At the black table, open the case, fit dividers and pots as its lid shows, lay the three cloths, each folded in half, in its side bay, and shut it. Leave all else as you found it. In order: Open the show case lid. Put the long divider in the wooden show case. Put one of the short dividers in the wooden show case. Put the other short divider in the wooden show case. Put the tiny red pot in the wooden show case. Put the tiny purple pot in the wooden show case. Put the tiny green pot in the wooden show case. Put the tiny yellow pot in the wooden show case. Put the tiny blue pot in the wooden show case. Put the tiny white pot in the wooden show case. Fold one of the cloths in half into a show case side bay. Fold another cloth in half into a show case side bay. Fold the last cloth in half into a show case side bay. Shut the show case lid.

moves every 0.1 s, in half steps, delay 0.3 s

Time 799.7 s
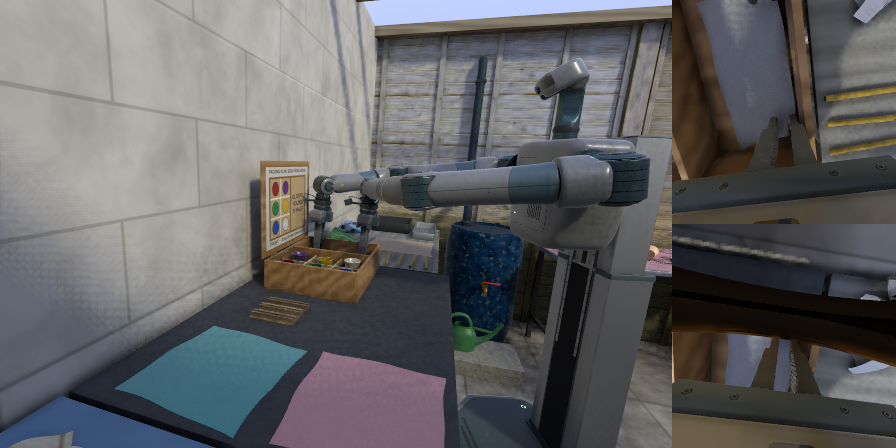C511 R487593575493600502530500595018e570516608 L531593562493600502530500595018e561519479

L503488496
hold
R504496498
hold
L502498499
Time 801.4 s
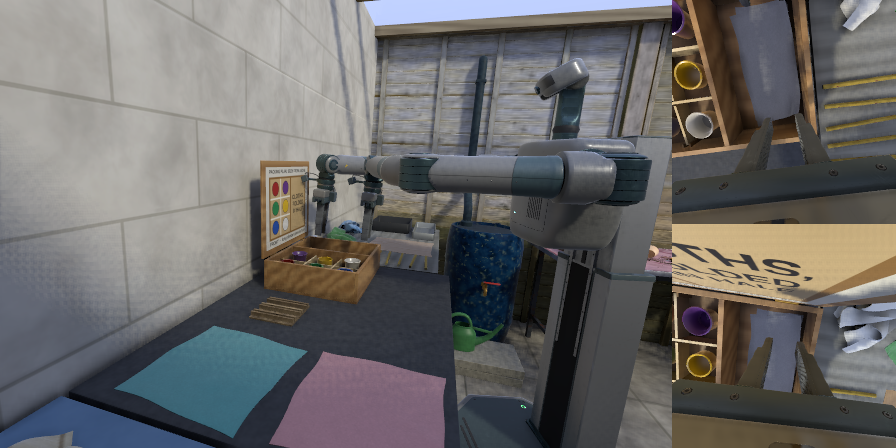C511 R490573569493600502530500595037e569506609 L533573556493600502530500595037e558507471

R557496396 L558496393498500496500
R558498393498500496504 L558498393498500496504
R558498393 L558498393e497518399
R558498393 L558498393498500496500e501518402
R554498393499500498500 L555500392499500494500e505514397
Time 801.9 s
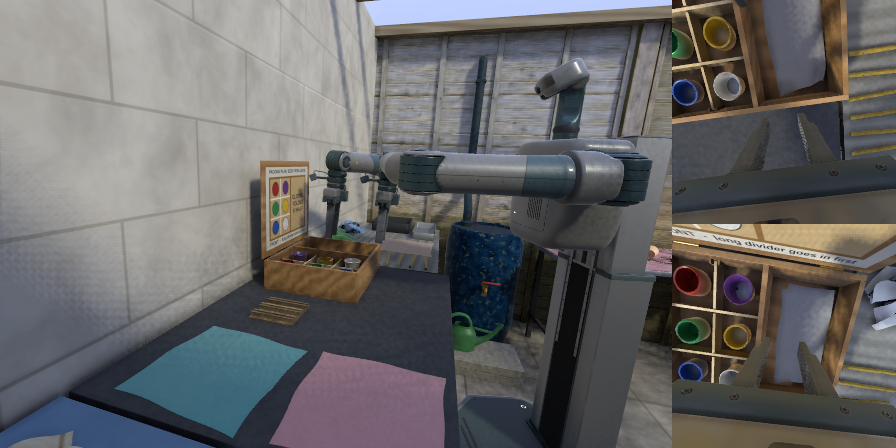C511 R501570546495600502530499595050e567504604 L544570533494600502530500595049e553506449

R554500393498500496500 L554502391
R548500392 L552504390
R548504392498500496500 L550506391498500496500
R548504392 L547506390498500496500
R548504392 L547504390
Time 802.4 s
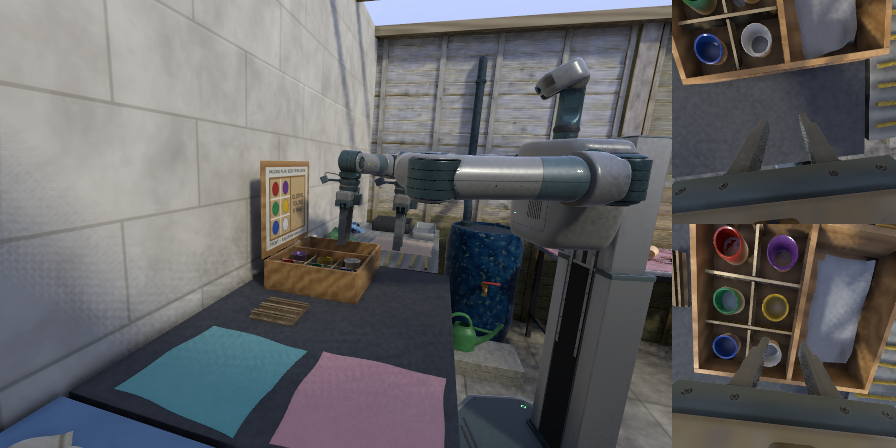C511 R512570526496600502530500595049e563505595 L554569513496600502530500595049e553507427

R548504392499500498500 L548504392498500496500
R546504393498500496500 L549504394498500496500
R544504401 L544506401
R539504413 L541504412498500496500
R532504430499500498500 L532504430
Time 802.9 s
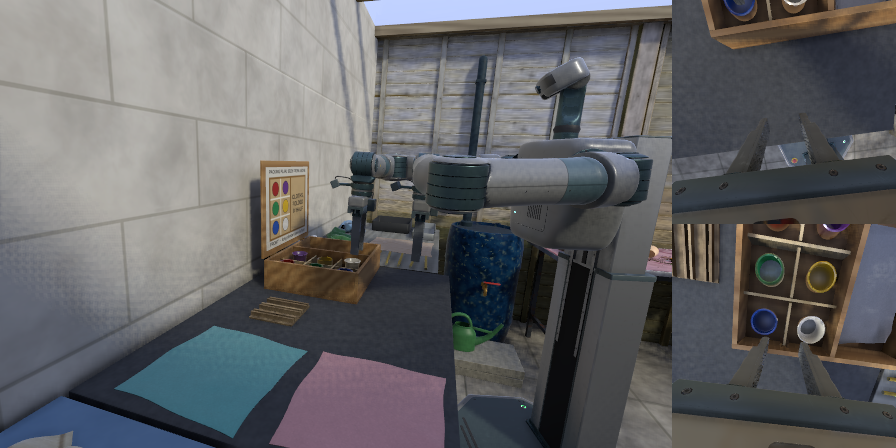C511 R521571503498600501530500595049e559506579 L564571490497600501530500595049e558509405

R526502447 L526502447
R517500468 L515500469
L508498486497500499500
hold
hold
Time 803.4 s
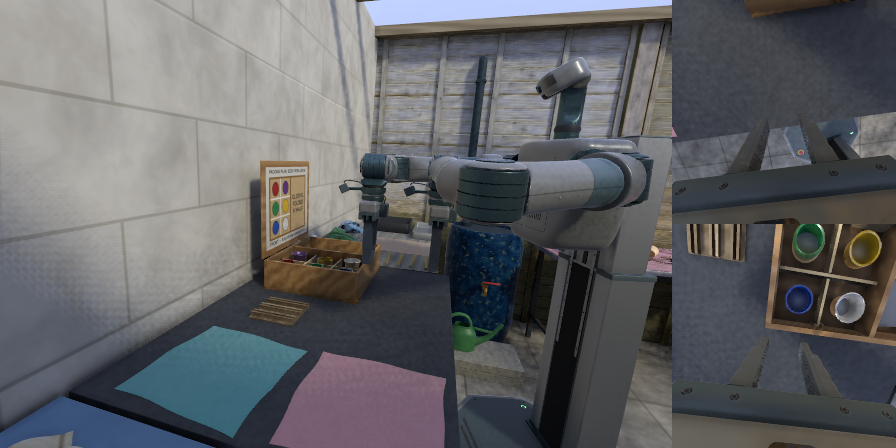C511 R529572484500600501530499595049e557507565 L572572471499600501530499595049e566510388

hold
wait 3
R503498505 L501500506
hold
hold
hold
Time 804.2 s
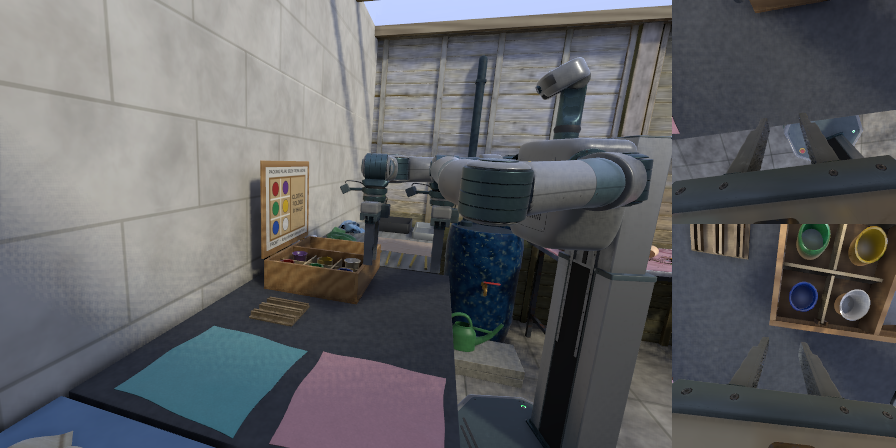C511 R529572483500600501530500595049e557507563 L572572470500600500530500595049e567510386

hold
hold
B501505500
B504513500
B507522499
B509531500
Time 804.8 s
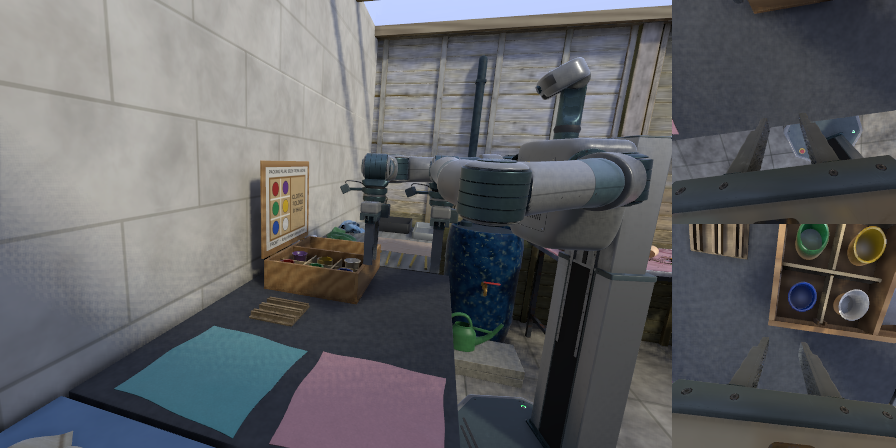C511 R529572483500600500530500595049e557507564 L572572470500600500530500595049e566510387

B511539500
B513546500
B515552500
B517557500
B518561500
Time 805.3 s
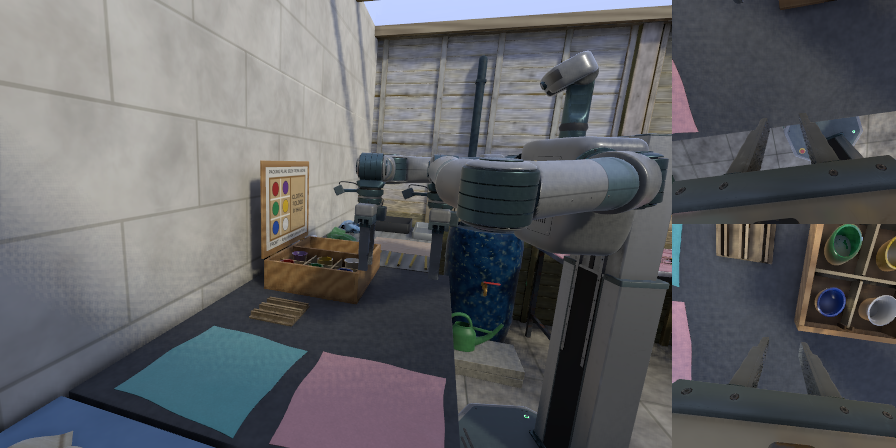C511 R524572468500600500530500595049e553507551 L567572455500600499530501595049e562510374

B519564500
B519565500
B519565500
B518564500
B518561500
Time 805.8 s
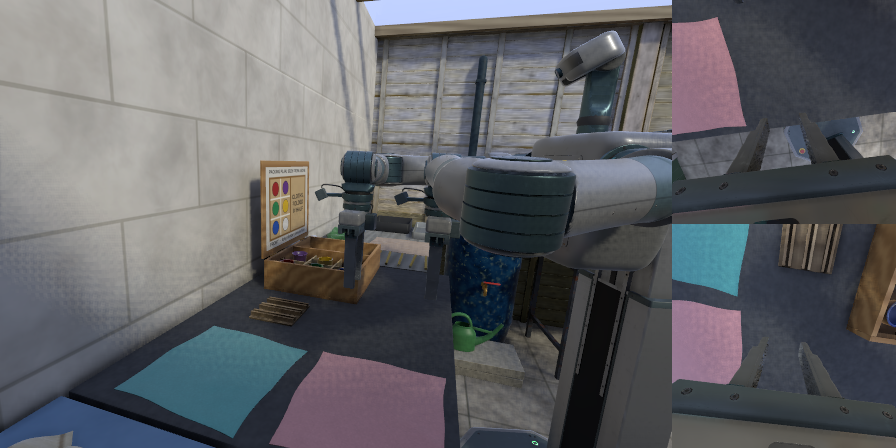C511 R513573435500600500530500595049e542507519 L556572422500600500530500595049e552510342

B517557500
B516553500
B514547500
B511540500
B509532500
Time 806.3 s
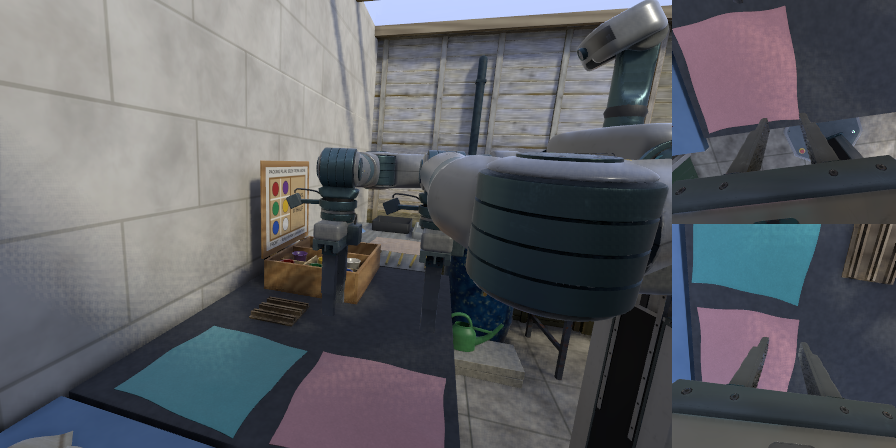C511 R502573402500600501530499595049e531507485 L545572388500600500530500595049e540510308

B507523500
B504514500
hold
hold
hold
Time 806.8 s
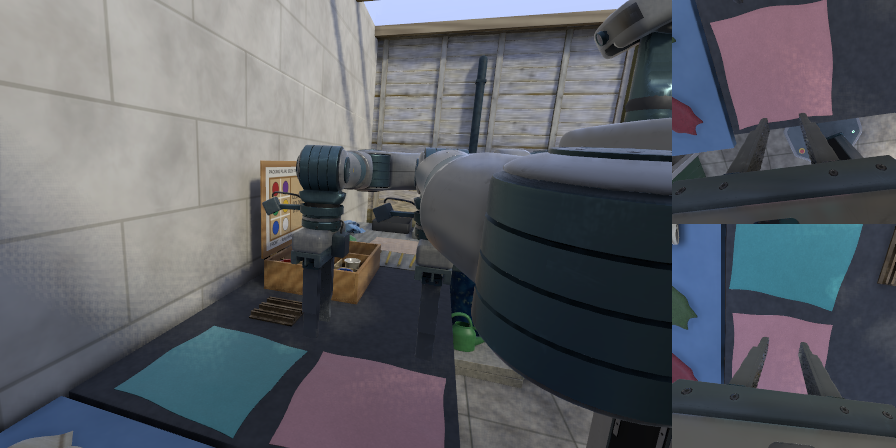C511 R496572384500600501530499595049e524507465 L539572370500600500530500595049e533510288

hold
hold
hold
hold
hold
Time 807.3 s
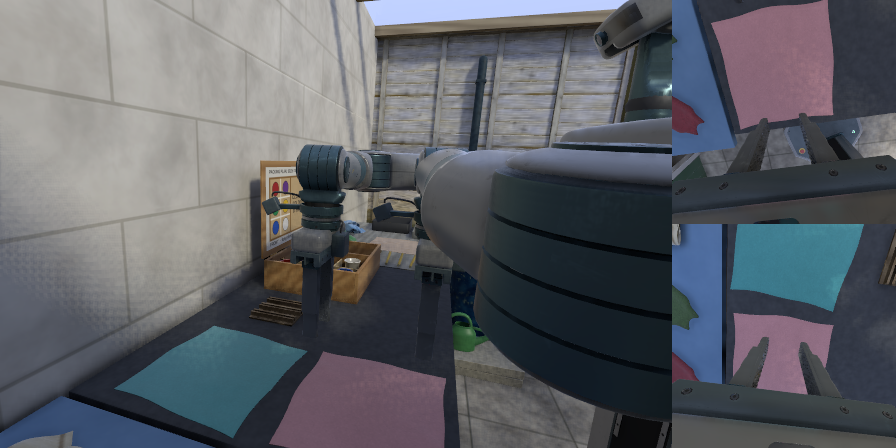C511 R496572384500600500530500595049e524507464 L539572371500600500530500595049e533510287

hold
R504510503 L504510503
R503522501 L504522500
R505538502 L505538502
R505546502 L505548502
